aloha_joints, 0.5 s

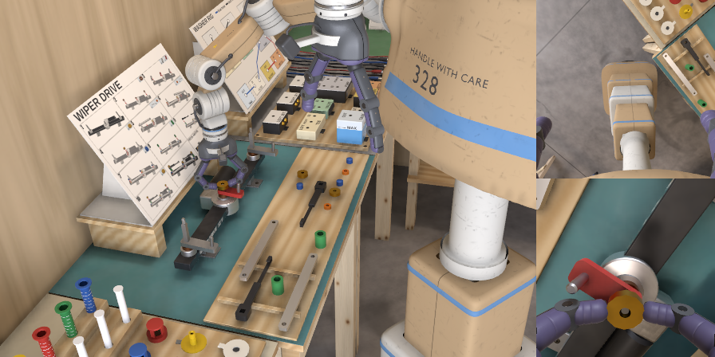R joints 35 74 -66 79 -58 -7 110, 258 -565 75, 0 0 -100, 94 -35 0, 25, tips 0 -21 130, 0 20 131. L joints 152 -12 -125 78 -50 69 -84, 346 21 527, 0 0 -100, 0 -100 0, 126, tips 0 75 146, 0 -74 147. Torso joints 721. Base. Camera 802 607 915, -42 -73 -54, -84 54 -7
[2.655, -0.206, -2.181, 1.369, -0.871, 1.196, -1.461, 1.00, 0.000, 0.075, 0.146, 0.000, -0.074, 0.147, 0.604, 1.300, -1.150, 1.381, -1.015, -0.126, 1.923, 0.20, 0.000, -0.021, 0.130, 0.000, 0.020, 0.131, 0.721, 0.000, 0.000, 0.000]

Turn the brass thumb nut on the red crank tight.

[2.655, -0.209, -2.182, 1.366, -0.871, 1.198, -1.461, 1.00, 0.000, 0.075, 0.146, 0.000, -0.074, 0.147, 0.627, 1.304, -1.188, 1.389, -1.001, -0.121, 1.544, 0.28, 0.000, -0.027, 0.130, 0.000, 0.025, 0.131, 0.721, 0.000, 0.000, 0.000]
